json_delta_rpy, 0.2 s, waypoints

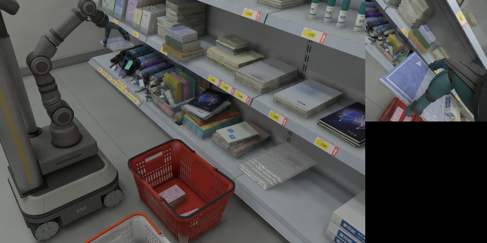R 379 -12 808, 4 -7 -100, 100 -1 4, 81, tips 13 -18 99, 18 95 101, 4 95 103. Base. Camera -251 -1411 1378, 49 67 -56, 81 -59 0

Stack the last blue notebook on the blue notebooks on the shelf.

{"arm": {"position": {"x": 0.0, "y": 0.0, "z": 0.3}, "thumb": {"thumb_x": 0.3, "thumb_y": 25.6, "thumb_z": 5.8}, "index": {"index_x": -1.1, "index_y": -19.5, "index_z": 5.2}, "middle": {"middle_x": 0.6, "middle_y": -10.2, "middle_z": 2.1}}, "base": {"forward": 3.2, "left": 47.0, "turn_left": -0.3}}
